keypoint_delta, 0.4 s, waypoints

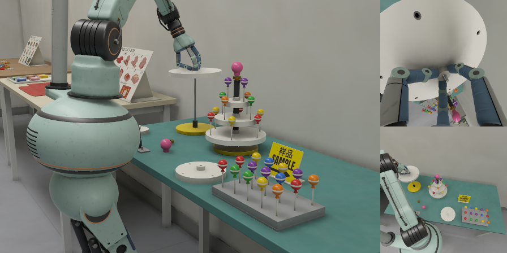R 21 225 1913, 43 89 -11, 86 -45 -23, 20, tips 0 -18 134, 18 6 144, -17 7 144. Base. Camera 499, 0 24 97, 100 0 0

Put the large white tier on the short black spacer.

R492641501526488494499499501t500503499i483494491m517494491
